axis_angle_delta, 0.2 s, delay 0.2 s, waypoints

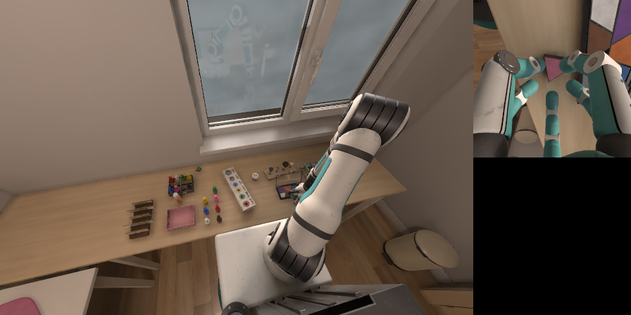R 313 -267 49, 0 0 -100, 49 -87 0, 38, tips 0 -27 147, 26 -8 146, 16 22 147, -16 22 146, -26 -9 147. Base. Camera 16 168 908, 62 -14 -77, -21 -98 0

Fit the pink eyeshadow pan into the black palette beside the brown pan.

position: 0.1 0.0 -0.1; rotation: 0.00 0.00 -1.00 20.0; gripper: 3.8; thumb: 0.0 0.1 0.0; index: 0.0 0.0 0.0; middle: 0.0 0.0 0.0; ring: 0.0 0.0 0.0; little: 0.0 0.0 0.0
base: 0.0 0.0 0.0
